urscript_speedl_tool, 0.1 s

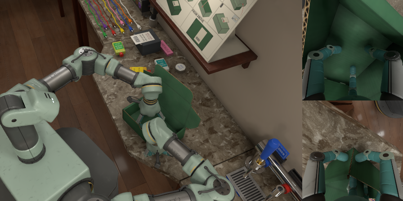R 107 1051 596, 15 96 23, -85 1 52, 21, tips 0 -20 129, 15 7 126, -16 11 130. L 59 1059 747, 1 100 1, -21 -1 98, 66, tips 0 42 146, 34 -19 144, -37 -21 145. Base. Camera 1075, 5 77 63, 100 -7 0

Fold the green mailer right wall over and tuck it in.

speedl(in_tool([0.010, -0.007, -0.003, 0.01, 0.00, -0.05]), a=5) # right
rq_move(248) # right
set_thumb([0.000, -0.016, 0.017]) # right
set_index([0.000, 0.000, 0.000]) # right
set_middle([0.000, 0.000, 0.000]) # right
speedl(in_tool([0.000, 0.000, 0.000, 0.00, 0.00, 0.00]), a=5) # left
rq_move(122) # left
set_thumb([0.000, 0.000, 0.000]) # left
set_index([0.000, 0.000, 0.000]) # left
set_middle([0.000, 0.000, 0.000]) # left
set_base([0.000, 0.000, 0.00])
